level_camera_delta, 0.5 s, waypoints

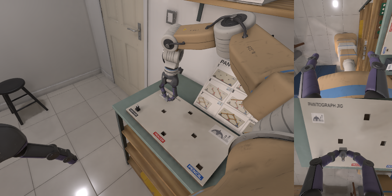R 106 495 550, 0 100 1, 65 1 -76, 17, tips 0 -17 145, 0 17 146. L -207 283 84, 0 100 0, 76 0 64, 126, tips 0 75 146, 0 -74 147. Base. Head -40 42. Camera 635, 0 67 74, 100 0 0

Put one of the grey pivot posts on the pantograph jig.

R500500500500500500485t500508497i500487495 L500500500 B513500500 E504501
